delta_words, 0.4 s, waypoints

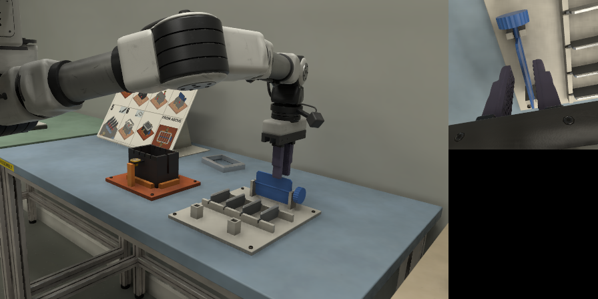R 141 259 840, 0 100 0, -65 0 -76, 24. Base. Camera 346, 1 25 97, 100 -4 0

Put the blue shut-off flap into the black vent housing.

R right 1 down 21 tipaway 1 B499500500
